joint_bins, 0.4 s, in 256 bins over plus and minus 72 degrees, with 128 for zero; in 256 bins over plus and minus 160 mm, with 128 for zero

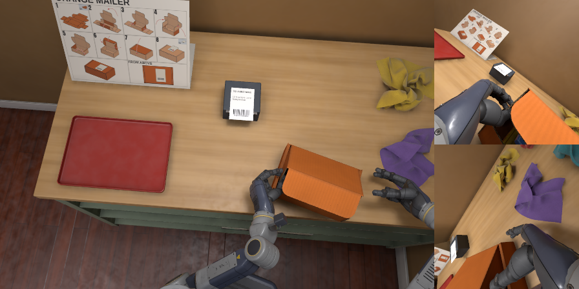R joints 33 44 -20 78 64 -90 62, 587 -176 973, 0 97 -25, 77 -16 -62, 96, tips 15 -12 123, 24 105 124, 7 106 125, -10 40 66, -21 39 59. L joints 25 8 -63 121 -46 -73 121, 504 89 968, 82 -42 -39, -45 -89 0, 2, tips 16 -39 124, 25 -57 126, 7 -55 127, -10 -43 57, -22 -42 52. Torso joints 530. Base. Camera 191 168 1941, 32 12 -94, 37 -93 1

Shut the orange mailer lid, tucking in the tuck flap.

118 153 131 76 144 118 110 255 128 128 128 128 128 128 128 128 128 128 128 128 128 128 128 128 128 128 128 128 128 128 0 128 128 128 128 128 128 128 128 128 128 128 128 128 128 128 128 128 128 128
